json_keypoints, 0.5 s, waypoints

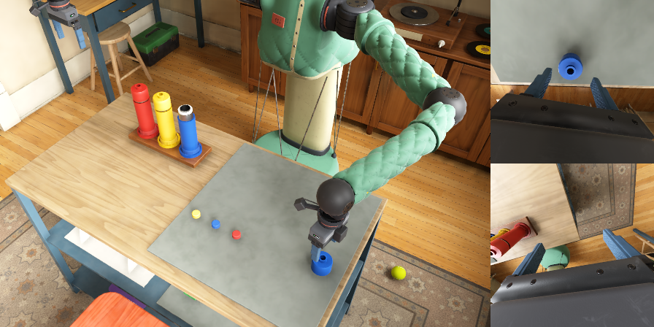R 781 -495 327, 0 0 -100, 0 -100 0, 110. L 862 597 101, 0 0 -100, -99 11 0, 74. Base. Camera 1510 827 1080, -56 -43 -71, -60 80 -1
{"right": {"points": [780.7, -494.6, 447.4, 781.0, -429.8, 327.3, 780.9, -559.8, 327.5]}, "left": {"points": [862.0, 597.0, 221.0, 815.2, 601.5, 101.1, 908.4, 591.5, 101.0]}, "base": [0.0, 0.0, 0.000]}

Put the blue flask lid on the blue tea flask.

{"right": {"points": [780.3, -494.5, 447.8, 780.7, -429.6, 327.7, 780.6, -559.6, 327.9]}, "left": {"points": [862.9, 602.3, 205.1, 816.3, 598.6, 85.1, 909.8, 604.3, 85.1]}, "base": [0.1, 0.0, 0.000]}
